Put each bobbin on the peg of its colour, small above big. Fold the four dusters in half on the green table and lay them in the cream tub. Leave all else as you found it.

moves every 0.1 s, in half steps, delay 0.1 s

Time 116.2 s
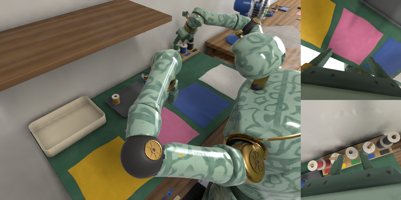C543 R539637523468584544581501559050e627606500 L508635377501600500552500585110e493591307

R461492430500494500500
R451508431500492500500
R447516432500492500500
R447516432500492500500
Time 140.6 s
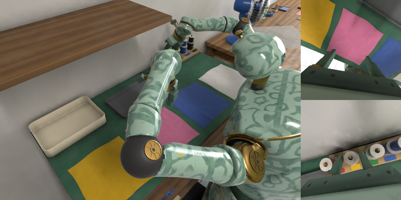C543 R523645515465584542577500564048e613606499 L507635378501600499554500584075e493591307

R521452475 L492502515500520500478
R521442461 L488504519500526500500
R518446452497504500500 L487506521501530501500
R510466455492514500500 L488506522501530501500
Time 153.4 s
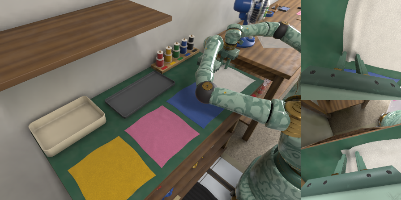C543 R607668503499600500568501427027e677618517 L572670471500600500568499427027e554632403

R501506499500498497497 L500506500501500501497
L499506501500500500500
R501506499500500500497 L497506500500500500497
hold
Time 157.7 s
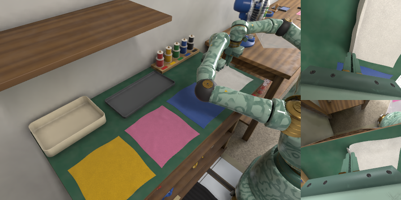C543 R610661499498600503569504427002e679614518 L575663467496600504568505427003e552627400

R519482480507500507500 L521480478507500507500
R521482478507500507500 L521484478507502507500
R522484477507500507500 L519486477506500505500
R523488475507500507500 L522488474506500505500
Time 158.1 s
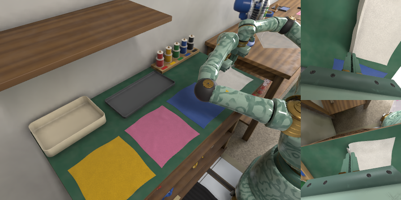C543 R614657495493599508568511428002e683611518 L579660463492599509567512427003e551624397

R525492477507500507500 L523492475507500507500
R525494477507500507500 L523496475509500508500
R522498477509500508500 L522500474509500508500e495500490
R522504477509500508500 L522504474509500508500e495504490
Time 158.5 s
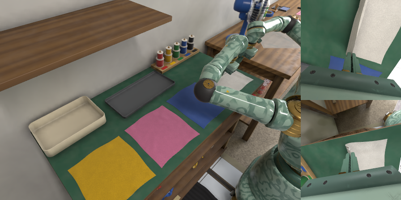C543 R619656490487598514567519429002e686610519 L584658458486598515567520428003e550621394

R522508477509500508500 L520508475509500508500
R522508477510500510500 L521510478509500511500
R523510478512500508500 L521514478509500511500
R522514479512500508500 L521516478510500510500
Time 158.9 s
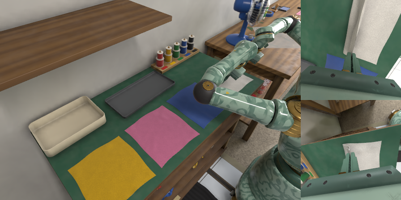C543 R623657485481596521566528430002e688611520 L588660454480596521565529430003e549622392

R521516478510500510500 L518516478510500510500
R521518478509500508500 L518518478509500508500
R519520482507500507500 L516520480506500505500
R516520485506500505500 L514522483504500504500
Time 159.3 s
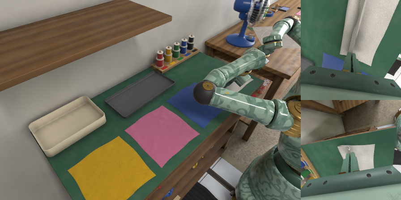C543 R627661481475593527564537432002e688611520 L592663449474592528563538432003e549622391

R514520488504498504500 L511520485504500504500
R511514491503500503500 L508514491504500504500
R507508496 L505508494
R503504497503500500500 L501504496500500503500
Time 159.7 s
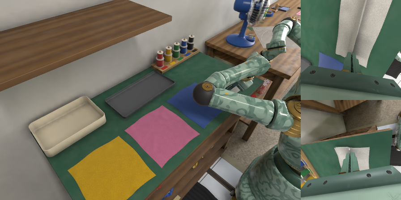C543 R629665479471591530562541434002e687613520 L594667447472591531562542434003e549624392

hold
hold
R501498501
R501498501500500500528 L500500500500500500528
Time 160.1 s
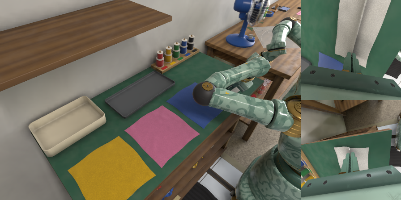C543 R629665479471591531563542434002e686613520 L594668447471590531561543434003e549624392

R503498500497500497500 L500500500497500497500
R501498499496500496500 L503500497494498495500
R503500497491502492500 L507506493490498490500
R505500494487502488500 L508504491485500486500e500510500
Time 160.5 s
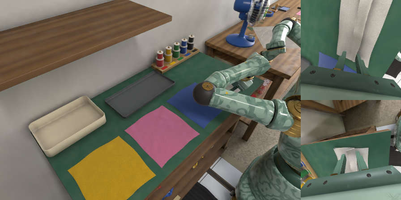C543 R630665479473592528563539433030e687613520 L594667447472591530563541433029e549624392

R507500493484500485500 L508504491481500482500
R507498493481500482500 L507502493480500481500
R505498494482502484500 L507500493481500482500
R505498494485502486500 L505498494484500485500
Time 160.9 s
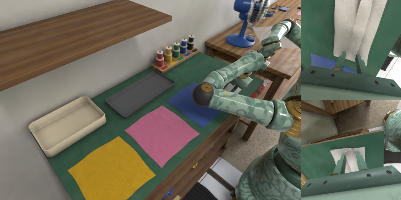C543 R631665477484597517566523429030e688615521 L595668446484597518566524429031e548625391

R505500494490500490500 L504498496488500489500
R504500496493500493500 L503498497493500493500
hold
R501498499499500499500
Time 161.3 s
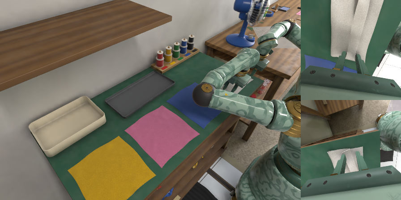C543 R632665477491599510567514427030e688617521 L596668445491599510568514428031e548625391

hold
hold
R499500499500500500539 L501498499499500499539
R499500499499500499500 L503498497497500497500
R500500497496500496500 L504498498494500497500
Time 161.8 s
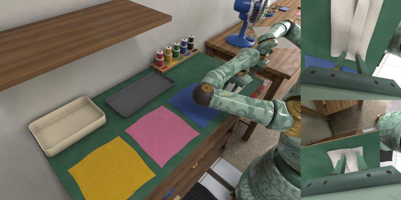C543 R631665477491599510567513427042e687617521 L596668445491599510568513428048e548625391

R498498496493500493500 L506498497493500496500
R497498494491500492500 L508500497491500492500
R497500494490500490500 L508500497490500490500
R496504493490500490500 L510502495490500490500
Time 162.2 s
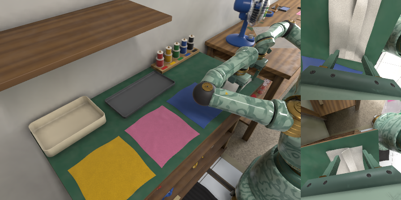C543 R631665476495600505568507427069e686617521 L597667444495600505568507427070e549624392

R494506495491500492500 L511504494491500492500
R497504494 L508506494493500493500
R498502496497500497500 L506504497
hold
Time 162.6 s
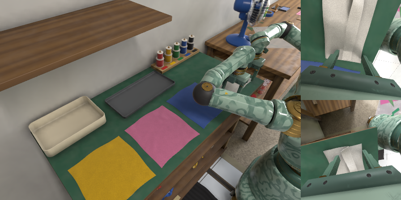C543 R630666475501600499568499427069e685619520 L599668444501600498568498427070e549625393

hold
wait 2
R500500500 L501500499
R500502500
hold
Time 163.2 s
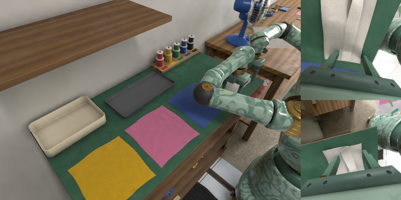C543 R630667475502600498568498427069e684619520 L599669443501600498568498427070e549625393

L501500499
R501500499 L501502499
hold
R501502499 L500502500
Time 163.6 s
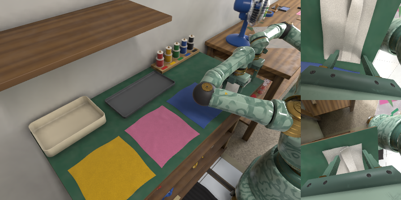C543 R630667475502600498568498427069e684619520 L599669443501600498568498427070e549625393

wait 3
L501500499
hold
R501498499 L503498497
R504498496 L504498496
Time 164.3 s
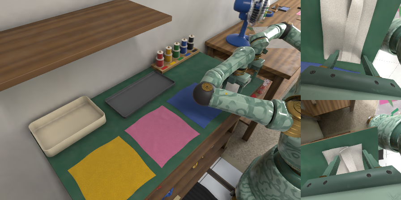C543 R630667475502600498568498427069e684619520 L599669443501600498568498427070e549625393

R505498494 L505500494
R508498491 L507500493
R508498491 L510500490
R510500490 L510500490
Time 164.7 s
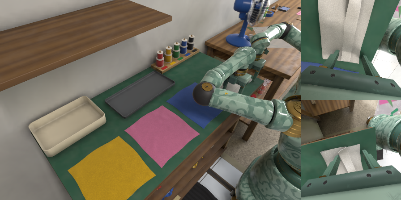C543 R631667474502600498568498427069e684619520 L600669442501600498568498427070e549625393

R510500490 L510500490
R510498490 L510500490
R508498491 L508498488499500499500
R508498491 L508498488
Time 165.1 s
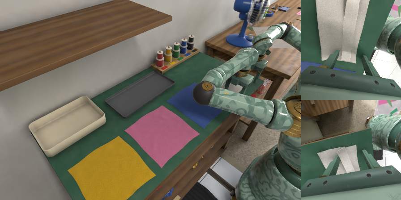C543 R633667472502600499568498427069e684620521 L602669440501600498568498427070e549624393

R510498490 L510500490
R510498490 L510500490
R510498490 L510498490
R510498490 L510498490
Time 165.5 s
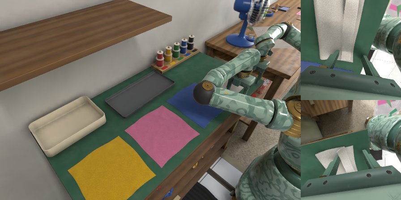C543 R634667470501600499568498427069e684620521 L604669438501600498568497427070e549624392

R510498490 L508498491
R510498490 L508498491
R508498491 L510498490
R508498491 L510498490
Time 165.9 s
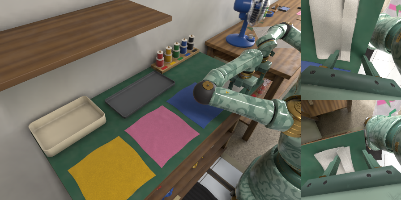C543 R636667468502600499568498427069e684620520 L605669437501600498568497427070e549623392

R510498490 L510498490
R510498490 L508498491
R510498490 L508498491
R510498490 L510498490
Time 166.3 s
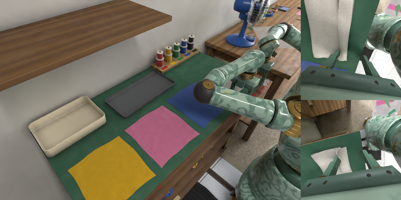C543 R638667466502600499568498427069e684620520 L607669435502600498568497427070e549622392

R510498490 L510498490
R510498490 L508498491
R508498491 L508498491
R508498491 L510498490
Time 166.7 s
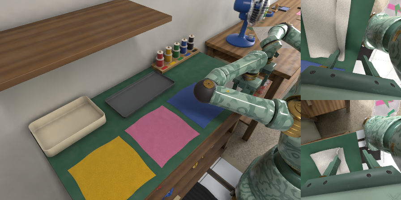C543 R640666464502600499568498427069e684620520 L609668433502600498568497427070e549621393

R510498490 L510498490
R510498490 L510498490
R508498491 L508498491
R508498491 L508500491
